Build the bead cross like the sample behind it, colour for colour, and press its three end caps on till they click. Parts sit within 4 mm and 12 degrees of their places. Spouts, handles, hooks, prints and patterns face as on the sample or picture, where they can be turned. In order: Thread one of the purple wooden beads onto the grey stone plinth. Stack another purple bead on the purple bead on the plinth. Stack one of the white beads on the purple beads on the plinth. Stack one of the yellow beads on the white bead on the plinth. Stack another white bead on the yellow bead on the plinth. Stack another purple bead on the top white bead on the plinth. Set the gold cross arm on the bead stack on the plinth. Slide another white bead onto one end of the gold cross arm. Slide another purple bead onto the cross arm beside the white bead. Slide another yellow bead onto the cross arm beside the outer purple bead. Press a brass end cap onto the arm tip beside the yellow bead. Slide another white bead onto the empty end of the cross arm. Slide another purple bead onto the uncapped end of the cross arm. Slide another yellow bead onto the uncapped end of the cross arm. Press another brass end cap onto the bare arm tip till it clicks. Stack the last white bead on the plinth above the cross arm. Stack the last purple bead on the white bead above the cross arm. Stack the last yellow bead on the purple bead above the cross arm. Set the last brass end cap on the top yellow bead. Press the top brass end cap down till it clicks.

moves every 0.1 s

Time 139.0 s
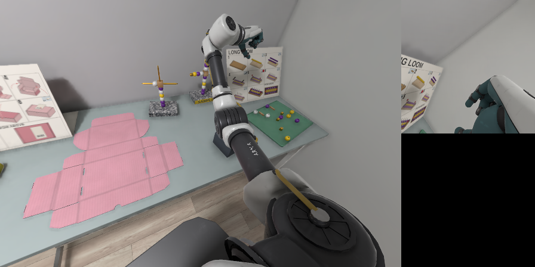C548 R563552416561574527549437561022t515521625i515573626m507544574r490541566l478539559e530580326 E465541

B493460452
B493458449
B493460450
B494465456
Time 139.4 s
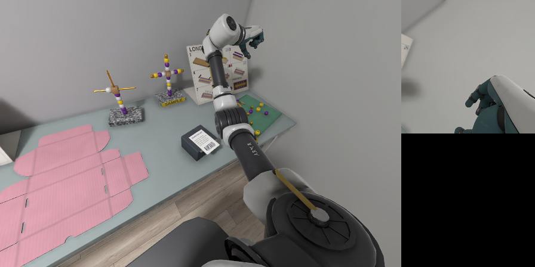C549 R562553415561575527549438561022t515521625i515573626m507544574r490541566l478539559e527580324 E464541

B495473465
B497484478
hold
hold
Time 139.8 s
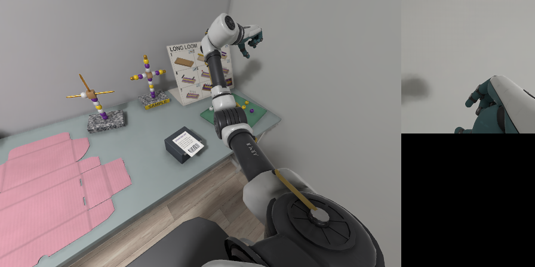C549 R560552415561575527549438561022t515521625i515573626m507544574r490541566l478539559e530580325 E464541

hold
hold
hold
hold
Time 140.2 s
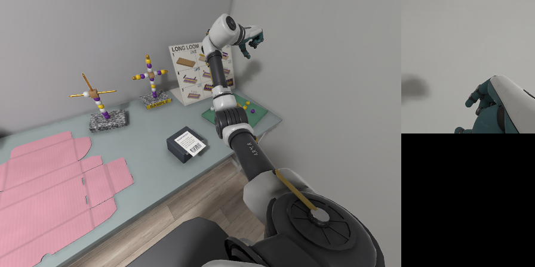C549 R562552416561575527549438561022t515521625i515573626m507544574r490541566l478539559e531580325 E465541

hold
hold
hold
hold
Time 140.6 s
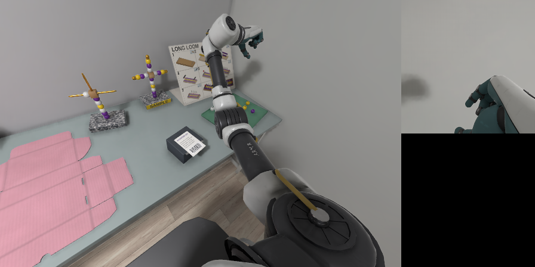C549 R562552416561574527549438561022t515521625i515573626m507544574r490541566l478539559e531580325 E465541

hold
hold
hold
hold
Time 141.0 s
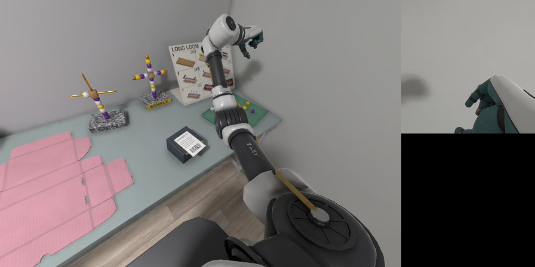C549 R562552416561575527549438561022t515521625i515573626m507544574r490541566l478539559e531580325 E465541

hold
hold
hold
hold
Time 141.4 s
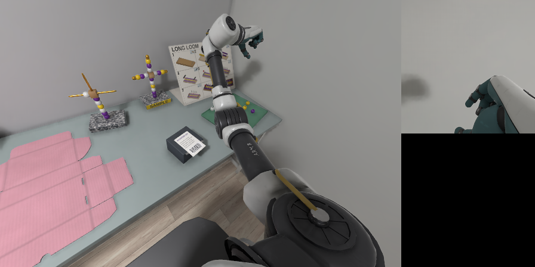C549 R562552416561574527549438561022t515521625i515573626m507544574r490541566l478539559e531580325 E465541

hold
hold
hold
hold
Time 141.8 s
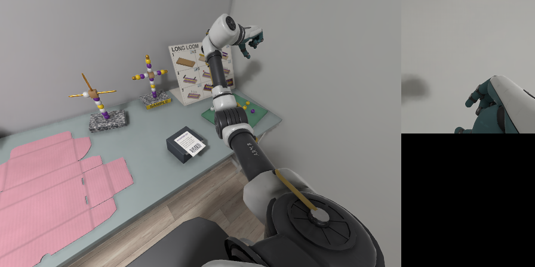C549 R562552416561574527549438561022t515521625i515573626m507544574r490541566l478539559e531580325 E465541

hold
hold
hold
hold
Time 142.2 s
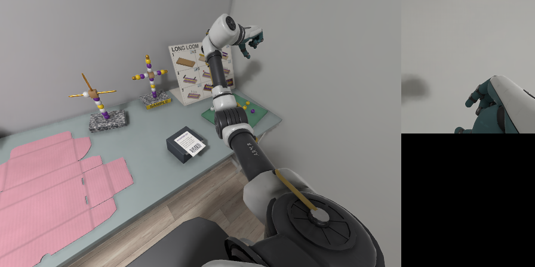C549 R562552416561574527549438561022t515521625i515573626m507544574r490541566l478539559e531580325 E465541

R503504498502502502500
R507512497504504505500
R512521496506506508500
R515525496508508510500
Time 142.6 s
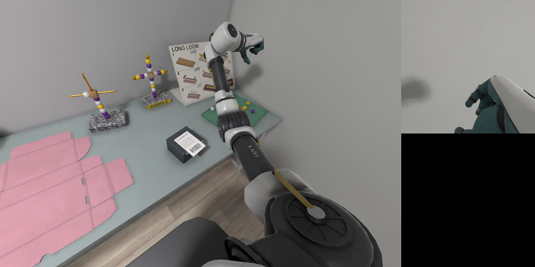C549 R565560415556578528559439553022t515521625i515573626m507544574r490541566l478539559e534583325 E465541

R517528496509509511500
R517530495509510512500
R517531495509510512500
R517530495509510512500
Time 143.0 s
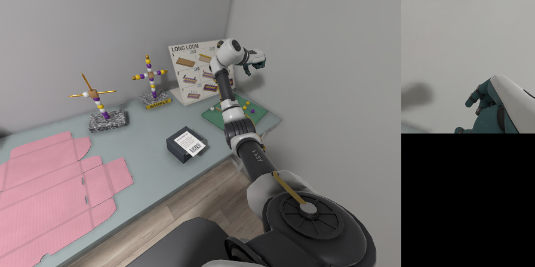C549 R572574414546583532575444535022t515521625i515573626m507544574r490541566l478539559e541589322 E465541

R517530495509510512500
R517531495509509512500
R517531495509509512500
R516531495509510512500
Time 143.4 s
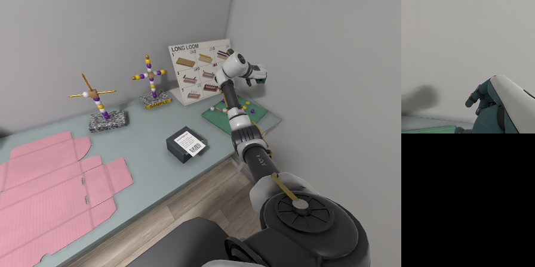C549 R579588413536585538588456517022t515521625i515573626m507544574r490541566l478539559e549594319 E465541

R516531495509510512500
R515532496509510512500
R515531496509510512500
R515532495509509512500
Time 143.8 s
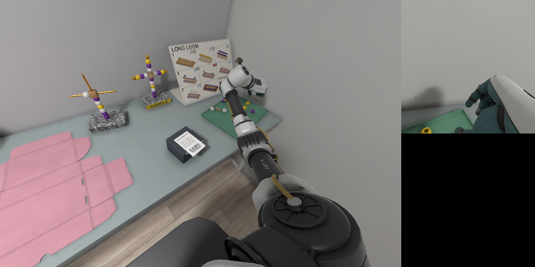C549 R586603412526585545596472498022t515521625i515573626m507544574r490541566l478539559e555598316 E465541

R515533495509509512500
R513532495509510512500
R512532496509510512500
R511532496509509512500
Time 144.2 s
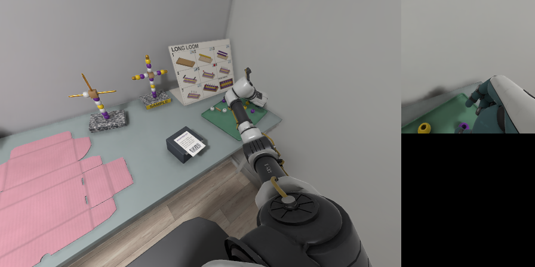C549 R591618411518583553598491481022t515521625i515573626m507544574r490541566l478539559e561601312 E465541

R508530496507507509500
R505528497505505506500
R502523498502502503500
R500518498
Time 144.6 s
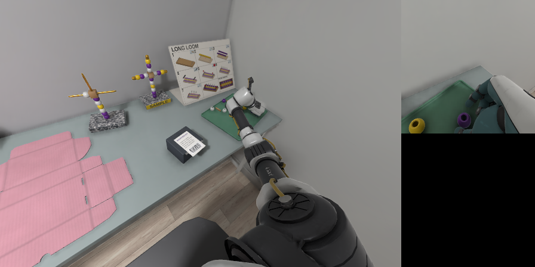C549 R593629411515581557597500475022t515521625i515573626m507544574r490541566l478539559e563604310 E465541

R499509498
hold
R500498498
hold
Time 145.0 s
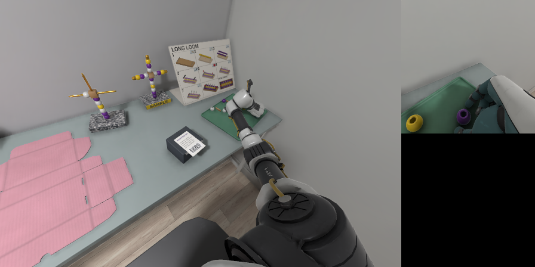C549 R593632411515581557597500475022t515521625i515573626m507544574r490541566l478539559e562605309 E465541

hold
Rt499499499
hold
hold
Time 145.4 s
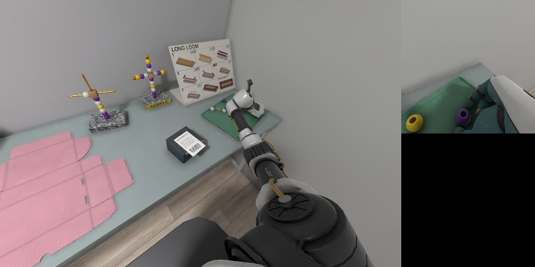C549 R593632411515581557597500475023t515521624i515573626m507544574r490541566l478539559e562605309 E465541

hold
hold
hold
hold
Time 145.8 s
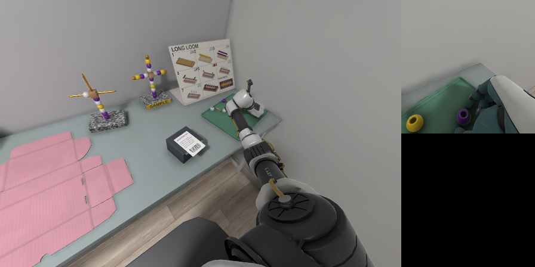C549 R593632411515581557597500475023t515520624i515573626m507544574r490541566l478539559e562605309 E465541

hold
hold
hold
hold
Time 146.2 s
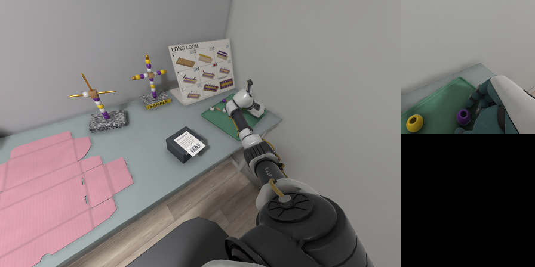C549 R593632411515581557597500475023t515520624i515573626m507544574r490541566l478539559e562605309 E465541

hold
hold
R500498500t500504501i500494500
R500498501
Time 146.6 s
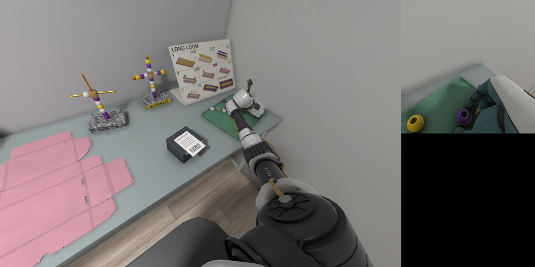C549 R593632411515581557597500475020t515522624i515570626m507544574r490541566l478539559e562605310 E465541

R500498500i500494500
Rt500506500i500495500
Rt500502499i500498499
Rt500511498i501490498m500500499r500500499
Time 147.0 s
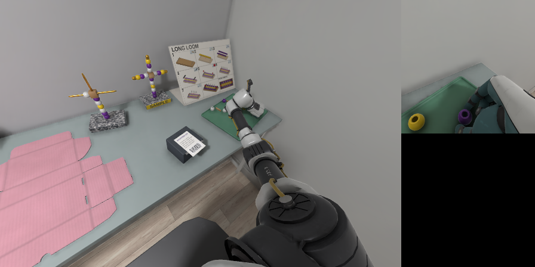C549 R593632412515581557597500475014t516525625i515565625m507544574r490541566l478539559e561604310 E465541

Rt501519495i502483495m500500497r500500497l500500497
R500496498t502525492i504477492l501500497
R500487497t501516495i502486495m500500497r500500497
R499477497500499499500t500507498i501493498m500500497r500500497l501501498
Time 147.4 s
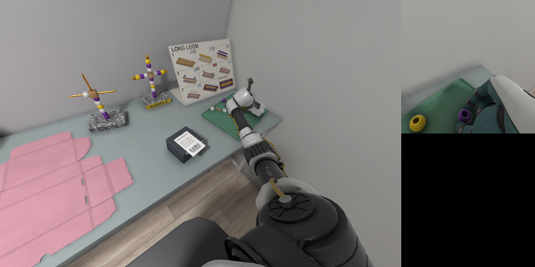C549 R593629411515581557597500475009t516529624i516562625m507544571r490541563l479540556e562604310 E465541

R498469497497497496500t500505499i499495498m500500497l501501498
R496466497494494492500t500504499i500497499m500500497r500500497l500500498
R495466498493492490500t500503499i500497499m500500497r500501498l500500498
R494468499492491489500
